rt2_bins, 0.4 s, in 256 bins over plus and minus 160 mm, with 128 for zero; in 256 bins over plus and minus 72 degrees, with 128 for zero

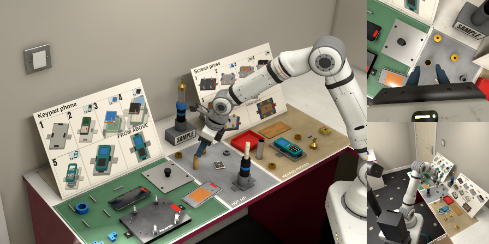R 609 -183 88, 29 -10 -95, -31 -95 0, 40. Base. Camera 657 1407 1223, 1 -84 -54, -100 -3 3

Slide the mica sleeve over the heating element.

0 135 126 109 128 128 128 161 128 128 128
